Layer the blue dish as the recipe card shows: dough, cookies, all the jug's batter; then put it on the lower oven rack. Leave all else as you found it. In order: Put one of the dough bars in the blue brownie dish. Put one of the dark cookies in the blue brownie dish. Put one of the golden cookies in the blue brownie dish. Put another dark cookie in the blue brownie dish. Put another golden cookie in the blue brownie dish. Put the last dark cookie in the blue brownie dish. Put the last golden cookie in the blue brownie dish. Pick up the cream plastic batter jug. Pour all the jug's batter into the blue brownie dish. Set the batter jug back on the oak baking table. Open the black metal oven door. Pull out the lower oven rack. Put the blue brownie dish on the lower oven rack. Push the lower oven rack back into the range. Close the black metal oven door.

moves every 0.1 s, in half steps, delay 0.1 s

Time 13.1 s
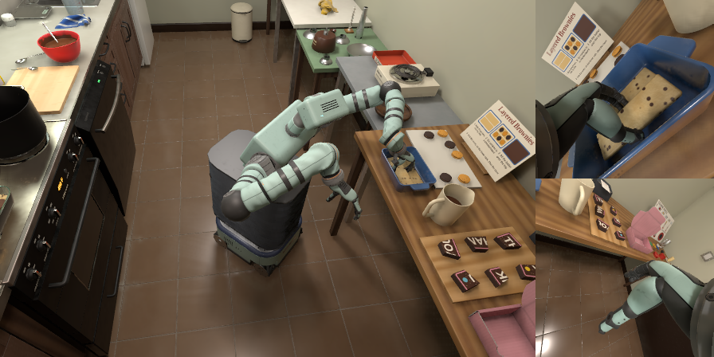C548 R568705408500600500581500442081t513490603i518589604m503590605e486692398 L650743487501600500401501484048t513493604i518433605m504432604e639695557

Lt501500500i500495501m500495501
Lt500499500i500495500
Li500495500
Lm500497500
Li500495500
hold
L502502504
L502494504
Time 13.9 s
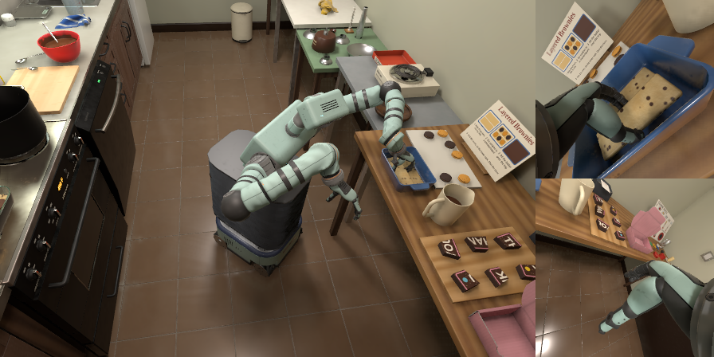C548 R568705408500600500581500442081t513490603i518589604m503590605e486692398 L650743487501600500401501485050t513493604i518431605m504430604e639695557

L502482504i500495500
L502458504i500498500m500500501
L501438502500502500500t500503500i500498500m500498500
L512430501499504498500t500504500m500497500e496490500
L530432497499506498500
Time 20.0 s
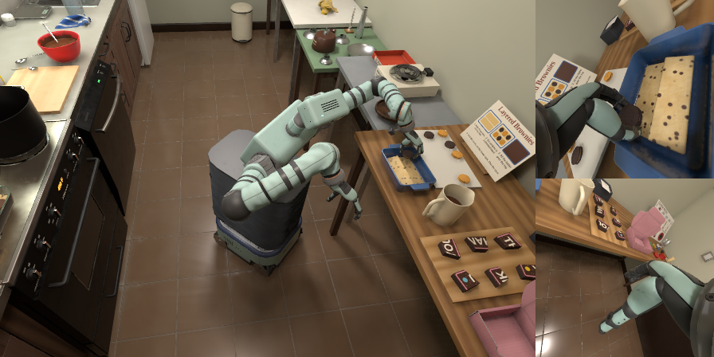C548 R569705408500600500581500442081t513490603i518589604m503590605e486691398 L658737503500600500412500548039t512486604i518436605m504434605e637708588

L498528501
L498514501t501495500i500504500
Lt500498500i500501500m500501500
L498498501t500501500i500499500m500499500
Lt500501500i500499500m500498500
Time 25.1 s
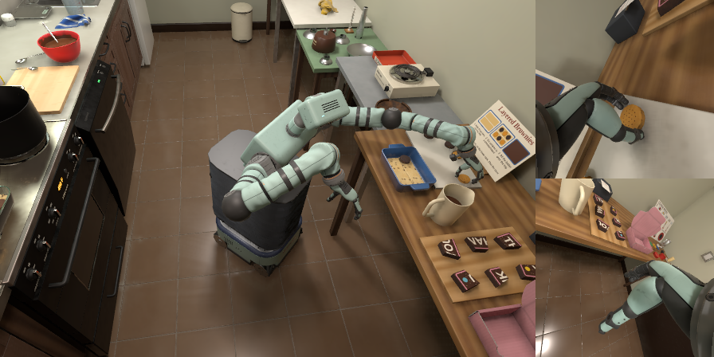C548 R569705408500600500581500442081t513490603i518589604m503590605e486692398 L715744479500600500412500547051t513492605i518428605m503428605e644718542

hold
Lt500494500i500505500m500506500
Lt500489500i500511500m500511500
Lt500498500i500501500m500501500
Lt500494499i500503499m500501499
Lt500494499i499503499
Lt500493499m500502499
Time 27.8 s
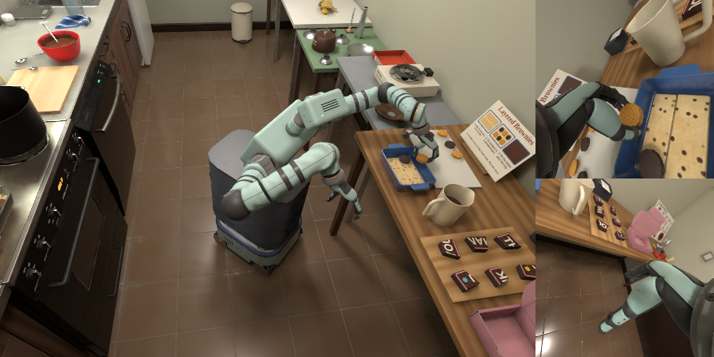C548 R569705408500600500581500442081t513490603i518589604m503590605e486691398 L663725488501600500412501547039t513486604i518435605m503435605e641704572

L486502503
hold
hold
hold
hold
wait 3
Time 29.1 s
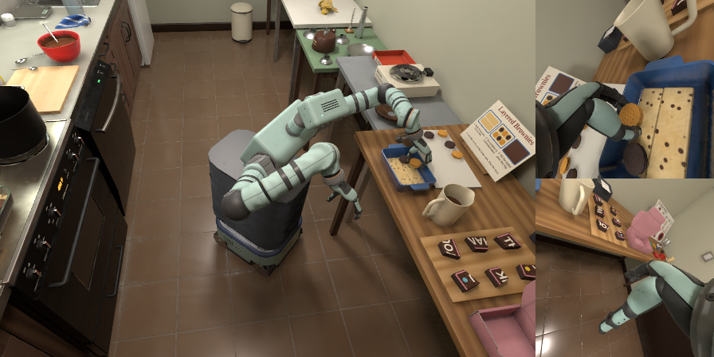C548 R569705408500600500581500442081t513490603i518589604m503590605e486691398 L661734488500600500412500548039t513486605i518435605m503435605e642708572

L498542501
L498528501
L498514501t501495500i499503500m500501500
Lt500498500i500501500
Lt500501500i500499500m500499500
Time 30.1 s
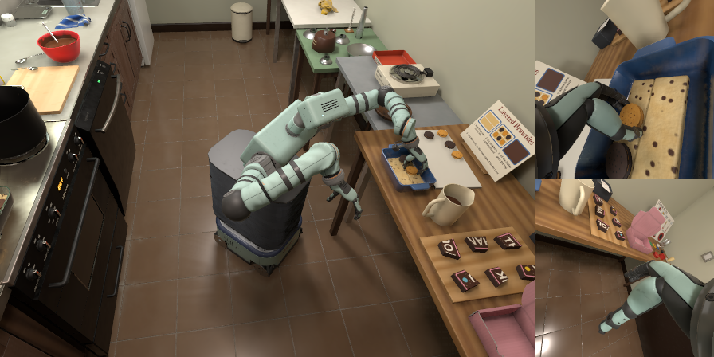C548 R569705408500600500581500442081t513490603i518589604m503590605e486691398 L661742487500600500412500548047t513490605i518430606m503431605e642711573

Li500499500
Lm500497500
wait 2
L499488503
L499474503
L502454504
L503440510t500505500i500496500m500497500
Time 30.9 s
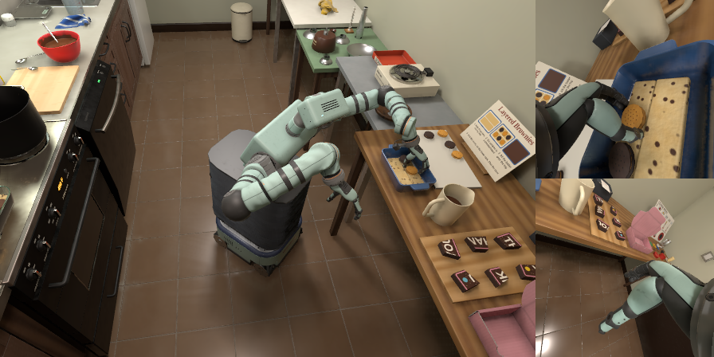C548 R569705408500600500581500442081t513490603i518589604m503590605e486691398 L661738488500600500412500548050t513491605i518430606m504428605e642709573

L510436524t500506500i500495500
L523442540
L535460558
L546478573
L550490582
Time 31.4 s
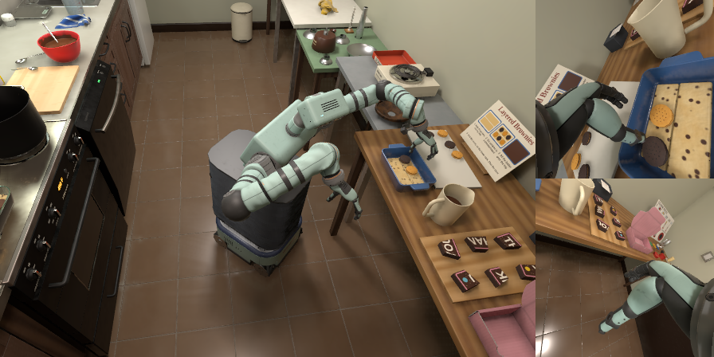C548 R569705408500600500581500442081t513490603i518589604m503590605e486691398 L668725498500600500412500548059t513497605i518425606m504425605e639706582

L551494584
L551496584
L551498584500498500500
L551498584
L553496583
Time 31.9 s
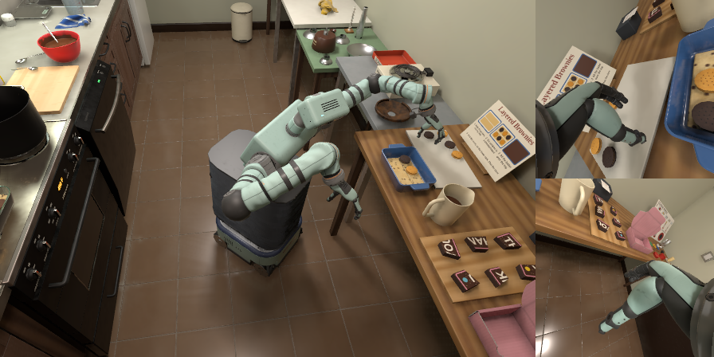C548 R569705408500600500581500442081t513490603i518589604m503590605e486691398 L683724521499600499412500548059t513497605i518425606m504425605e631707597

L552498581
L549504580
L544514574
L537526562
L524538541
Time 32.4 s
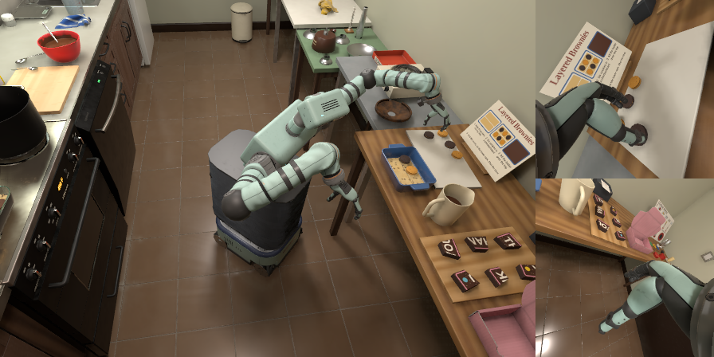C548 R569705408500600500581500442081t513490603i518589604m503590605e486691398 L697727543499600499412500548059t513497605i518425606m504425605e626707604

L512542523501498497500
L503534510
L499520503
L497508499
hold
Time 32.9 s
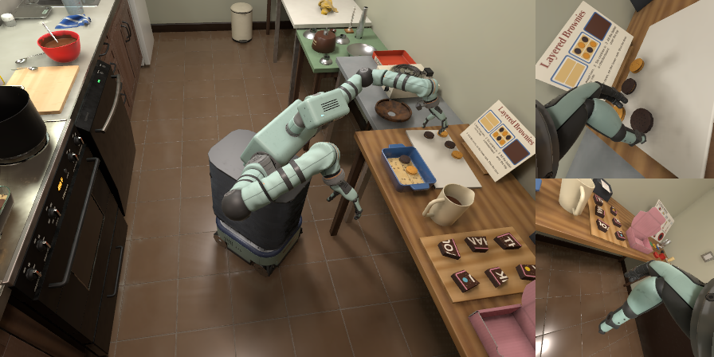C548 R569705408500600500581500442081t513490603i518589604m503590605e486691398 L700737548500600500412500547059t513497605i518425606m504425605e624708606

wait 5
L497496499
hold
hold
L499504498i500502500m500501500
L499514498i499501500
L500522500t500495500i499503500m500502500
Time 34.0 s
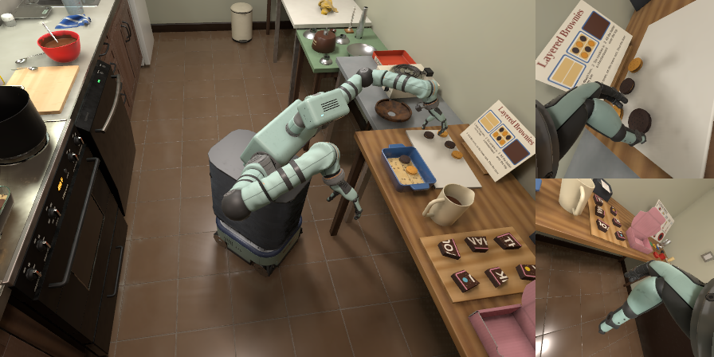C548 R569705408500600500581500442081t513490603i518589604m503590605e486691398 L700739547500600500412500547058t513497605i518426606m504426605e624708606

L502526499t500497500i500503500m500503500
L499520498
L497512499i500501500m500501500
Lt500495500i500503500m500502500
L498498501t499501500i500499500m500501500
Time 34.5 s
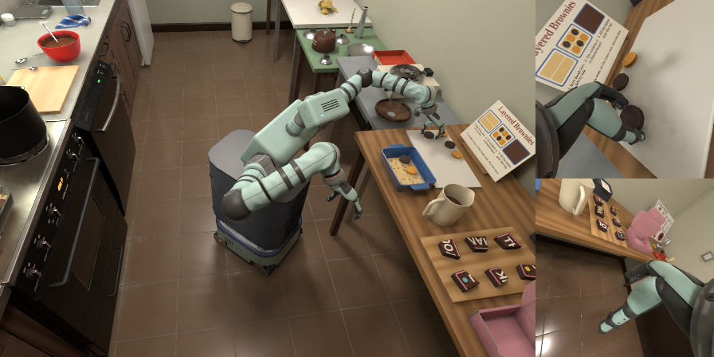C548 R569705408500600500581500442081t513490603i518589604m503590605e486691398 L701744547500600500412500547050t513492605i518430606m504429605e624708606

Lt500498500i500502500m500502500
Lt500495500i500504500m500503500
hold
Li500504500m500503500
Lt500495499i500504499m500504499
Lt500494499i500505499m500504499
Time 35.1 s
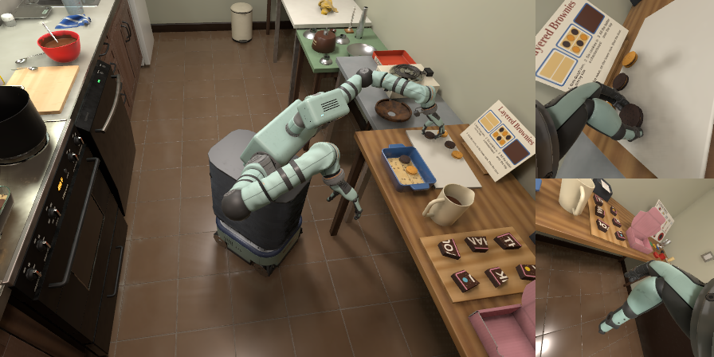C548 R569705408500600500581500442081t513490603i518589604m503590605e486691398 L701744547500600500412500547042t513488605i518434605m504433605e624708606

Lt500494499i500505500m500504500
Li500505500m500504500
Lt500494499
Lt500493499i500505499
hold
hold
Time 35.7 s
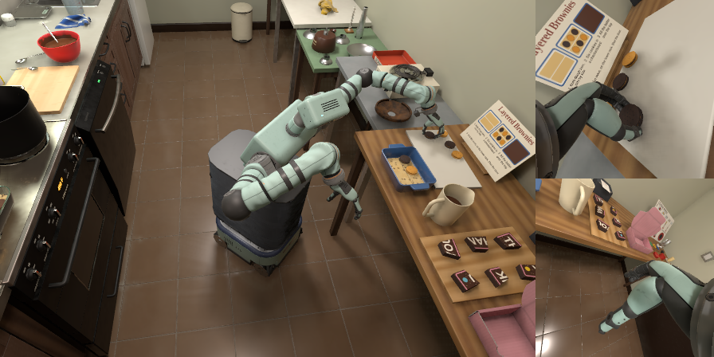C548 R569705408500600500581500442081t513490603i518589604m503590605e486691398 L701744547500600500412500547038t513487604i518436605m504436605e624708606

L497488499
L496476497
L491458487
L483442473
L475434457
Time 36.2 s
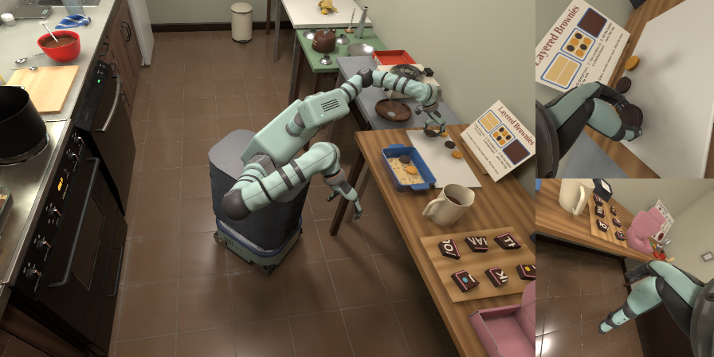C548 R569705408500600500581500442081t513490603i518589604m503590605e486691398 L700738545500600500412500547038t513487604i518436605m504436605e626708605

L468434444e527498465
L463448434e529494460
L459462427
L457478419500502500500
L454492413
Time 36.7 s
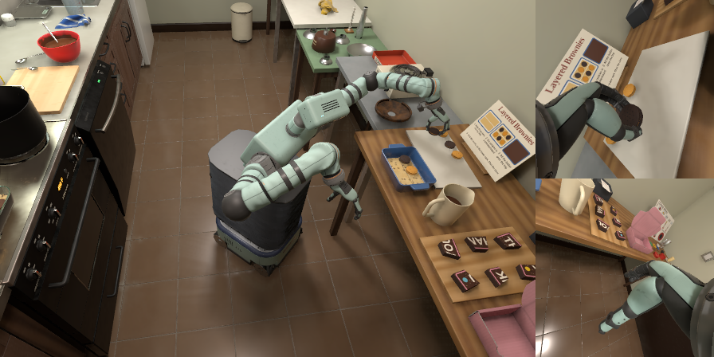C548 R569705408500600500581500442081t513490603i518589604m503590605e486692398 L690724527500600500412500547038t513487604i518436605m504436605e632707595

L453498412
L453496412
L451496413
L451498413
L451498413t501493500
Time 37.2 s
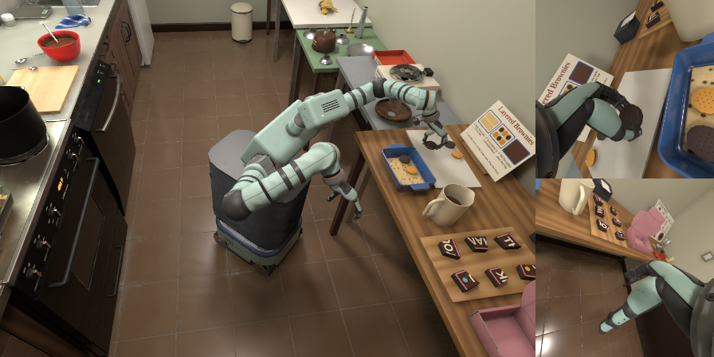C548 R569705408500600500581500442081t513490603i518589604m503590605e486692398 L678724502500600500412500548038t513487604i518436605m504436605e640707579

L453496412
L455498415
L457502423
L465504439
L476504459
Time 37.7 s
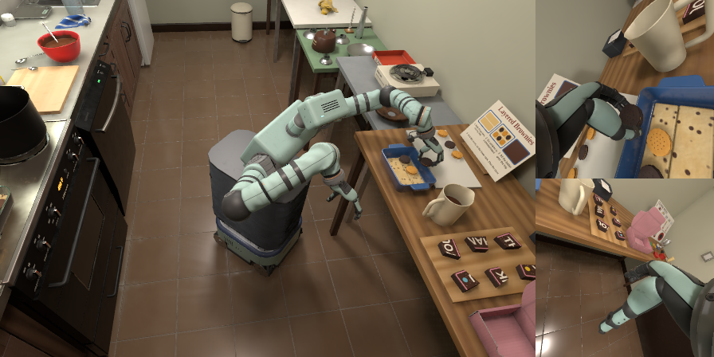C548 R569705408500600500581500442081t513490603i518589604m503590605e486692398 L666725478500600501412500548038t513487605i518436605m504436605e643704560

L485504476
L493502490
hold
hold
hold
hold
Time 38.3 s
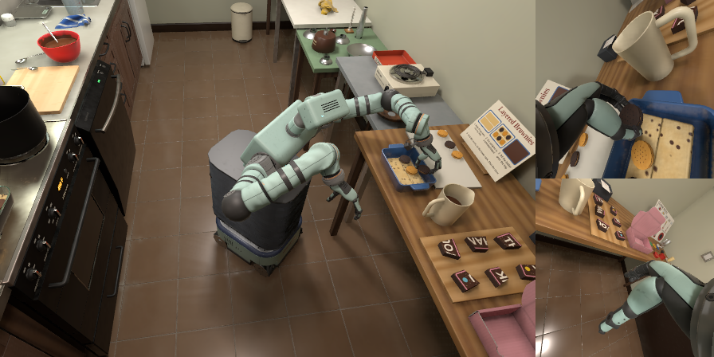C548 R569705408500600500581500442081t513490603i518589604m503590605e486692398 L663726473500600500412500548038t513487605i518436605m504436605e643704557

L497498504
L498498505
hold
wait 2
L499508503
L498522505
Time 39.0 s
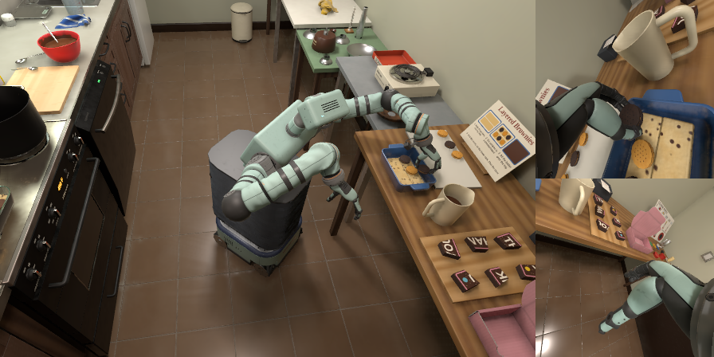C548 R569705408500600500581500442081t513490603i518589604m503590605e486692398 L663726474500600500412500548038t513487605i518436605m504436605e643705557

L497538506
L498548505
L498548505
L497540504
L498526501
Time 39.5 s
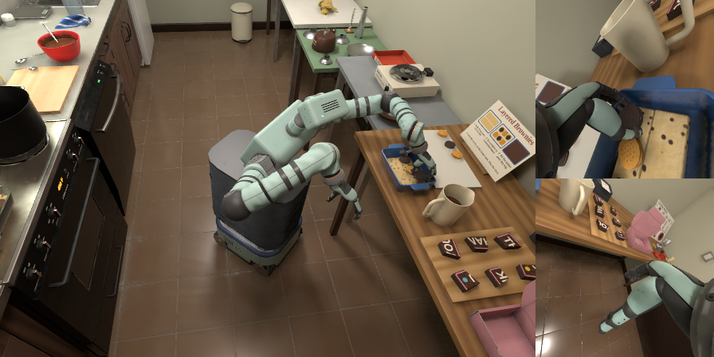C548 R569705408500600500581500442081t513490603i518589604m503590605e486692398 L663739475500600500412500548038t513487605i518436605m504436605e644711560

L498512501t501495499i499503499
Lt500498500i500501500m500501500
L499498503t500501500i500499500m500499500
Lt500501500i500499500m500498500
Lt500502500i500498500m500498500
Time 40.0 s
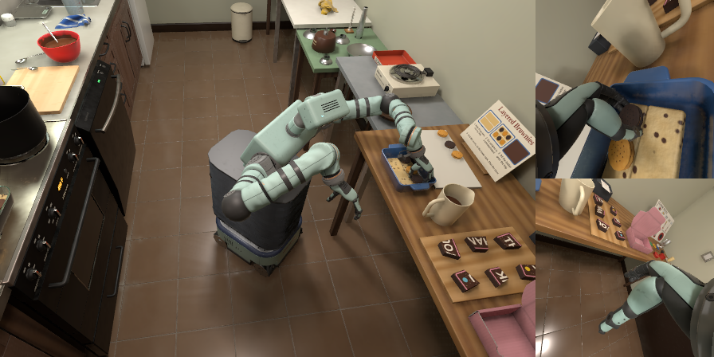C548 R569705408500600500581500442081t513490603i518589604m503590605e486692398 L663742475500600500412500548040t514488605i518435605m504435605e645712560

Lt500503500i500498500m500497500
Lt500505500i500496500m500495500
Lm500495500
Lt500502500m500495500
hold
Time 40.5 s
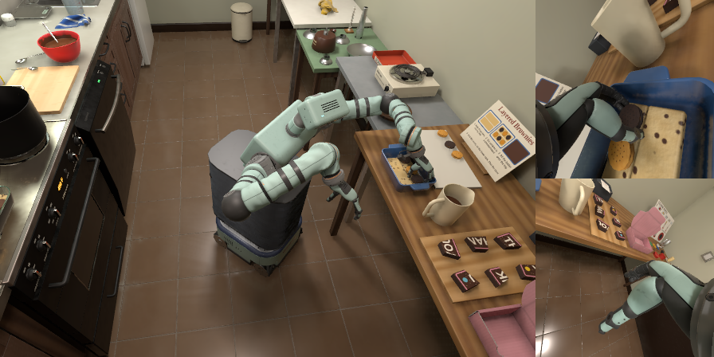C548 R569705408500600500581500442081t513490603i518589604m503590605e486692398 L663742475501600500412500548050t513493605i518431605m504430605e645712560

Lm500497500
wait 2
L499488503
L499474503
L502454504
L506440506t500504500i500495500m499497500
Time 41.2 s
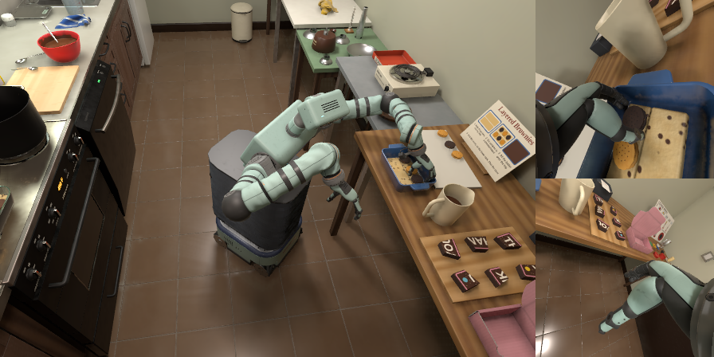C548 R569705408500600500581500442081t513490603i518589604m503590605e486692398 L664737475500600500412500548051t513493605i518431605m504428605e644709560

L517436516i500494500
L535442527t499503500
L553460540m500499500
L567478550
L576490557
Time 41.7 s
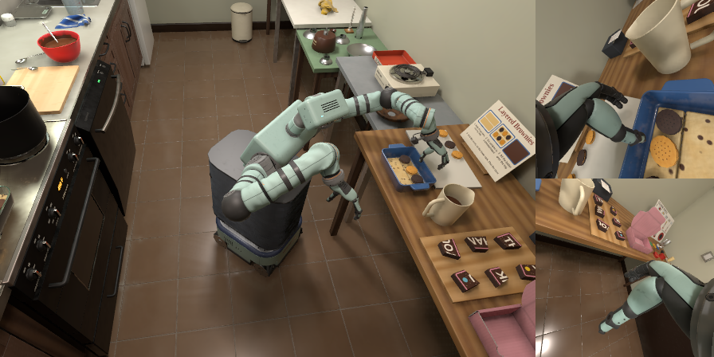C548 R569705408500600500581500442081t513490603i518589604m503590605e486692398 L675724483500600500412500548059t513496605i518425605m503425605e643707564

L578494558
L578496558
L578498558e500508513
L577498556
L577496556
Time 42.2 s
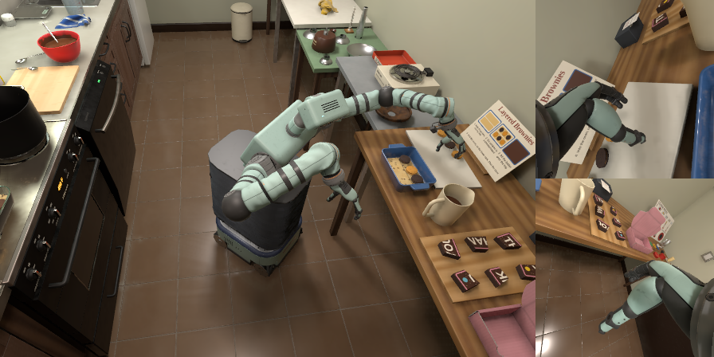C548 R569705408500600500581500442081t513490603i518589604m503590605e486692398 L698724499500600500412500548059t513496605i518425605m503425605e643709570

L577500556
L575504555
L567516550
L556528541
L537538528
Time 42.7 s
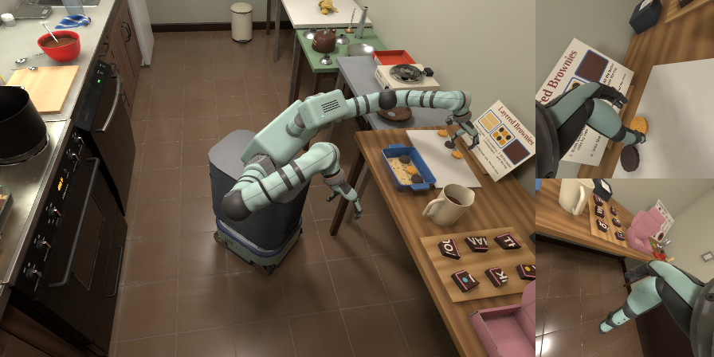C548 R569705408500600500581500442081t513490603i518589604m503590605e486692398 L718728513500600500412500548059t513496605i518425605m503425605e644712567

L520542517
L506532508
L499520503500498500500
L496508500
L496500500
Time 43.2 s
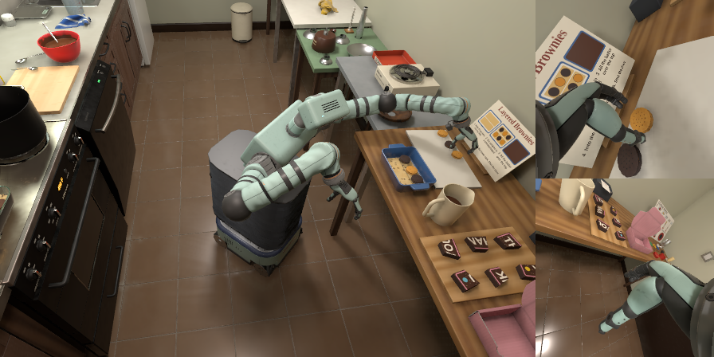C548 R569705408500600500581500442081t513490603i518589604m503590605e486692398 L721737516500600500412500547059t513496605i518425605m503425605e644716569

hold
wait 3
L496496500
L495496498
hold
hold
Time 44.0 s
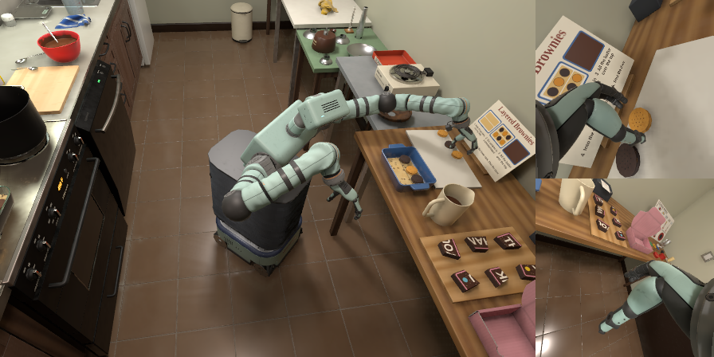C548 R569705408500600500581500442081t513490603i518589604m503590605e486692398 L721737515500600500412500547059t513496605i518425605m503425605e644716569

hold
L500504500i500502500
L501514497t500496500i500505500m500502500
L499522498t500499500i500503500
L499526498t500497500i500502500m500503500
L497520499i500503500m500501500
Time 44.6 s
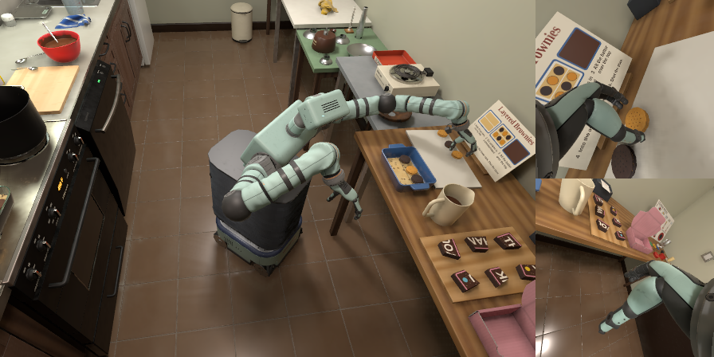C548 R569705408500600500581500442081t513490603i518589604m503590605e486692398 L721741515500600500412500547054t513495605i518428605m503427605e645718569

L496512500t500494500i500505500m500502500
Lt500502500i500500501m500501500
Lt500497500i500501500m500503500
Lt500499500i500503500
L498498501t500493500i500509500m500508500
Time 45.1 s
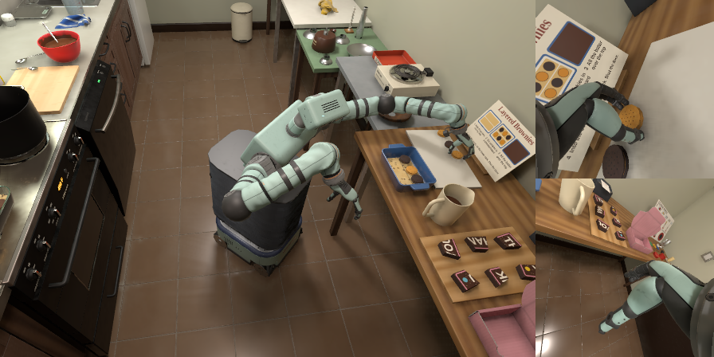C548 R569705408500600500581500442081t513490603i518589604m503590605e486692398 L721744514500600500412500547048t513491605i518432605m503430605e645719570

Lt500490500i500505500m500510500
Li500505500m500505500
Lt500501500i500502500m500500499
Lt500497499i500504499m500501499
Lt500494499i500506499m500503499
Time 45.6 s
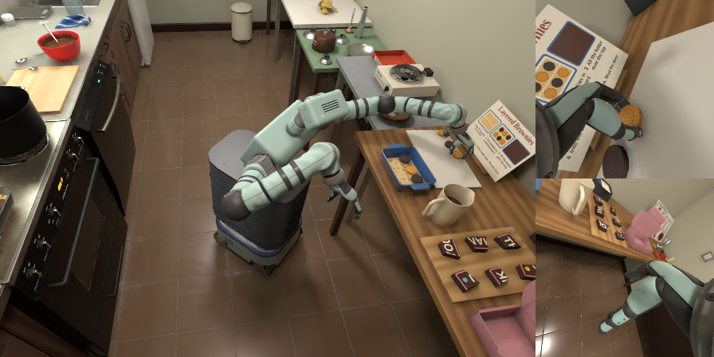C548 R569705408500600500581500442081t513490603i518589604m503590605e486692398 L721744514500600500412500547040t513489605i518437606m503435605e645719570

Li500505499m500502500
Lm500502500
Lt500495499
hold
L496494502
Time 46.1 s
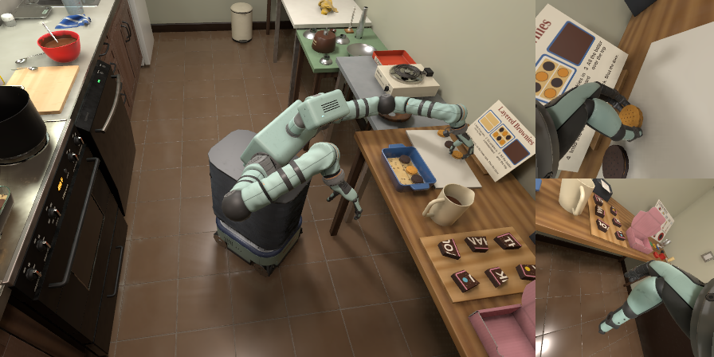C548 R569705408500600500581500442081t513490603i518589604m503590605e486692398 L721744514500600500412500547039t512488604i518438605m503436605e645719570

L496486502t501495500i499503500
L493474499499502498500
L478454496499506498500
L463438495500510500500
L445432491500514500500e494470510
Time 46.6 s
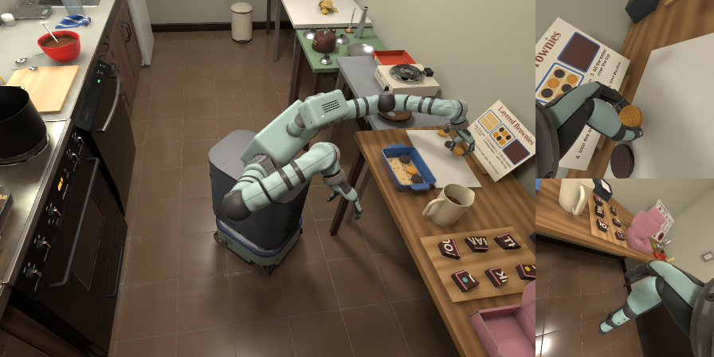C548 R569705408500600500581500442081t513490603i518589604m503590605e486692398 L717735514500600500414500551039t513488605i517437606m503436605e644716571

L428434488500518500500
L416450486501520502500t500494499i500505499
L407466483499520503500t500492499i500506499m500503500
L400482483498520501500
L396494483498520501500
